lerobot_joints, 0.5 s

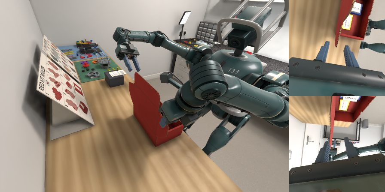R joints 116 39 -108 59 -19 80 88, 568 -165 261, 0 84 -55, -94 -18 -27, 40. L joints 106 21 -79 41 -71 104 -63, 595 159 219, -4 -38 -93, -100 2 3, 40. Torso joints 244. Base. Camera 826 374 535, -42 -69 -59, -87 48 5
{"right_j1.pos": 115.7, "right_j2.pos": 39.2, "right_j3.pos": -108.3, "right_j4.pos": 58.6, "right_j5.pos": -18.5, "right_j6.pos": 80.5, "right_j7.pos": 88.3, "right_grip.pos": 36, "left_j1.pos": 105.5, "left_j2.pos": 20.7, "left_j3.pos": -79.0, "left_j4.pos": 41.2, "left_j5.pos": -70.7, "left_j6.pos": 104.3, "left_j7.pos": -62.6, "left_grip.pos": 37, "t1.pos": 243.5, "forward.pos": 0.0, "left.pos": 0.0, "turn_left.pos": 0.0}

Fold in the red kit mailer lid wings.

{"right_j1.pos": 111.0, "right_j2.pos": 35.1, "right_j3.pos": -106.5, "right_j4.pos": 50.0, "right_j5.pos": -8.3, "right_j6.pos": 80.8, "right_j7.pos": 103.5, "right_grip.pos": 36, "left_j1.pos": 105.6, "left_j2.pos": 20.7, "left_j3.pos": -79.1, "left_j4.pos": 41.2, "left_j5.pos": -70.9, "left_j6.pos": 104.2, "left_j7.pos": -62.9, "left_grip.pos": 37, "t1.pos": 243.6, "forward.pos": 0.0, "left.pos": 0.0, "turn_left.pos": 0.0}
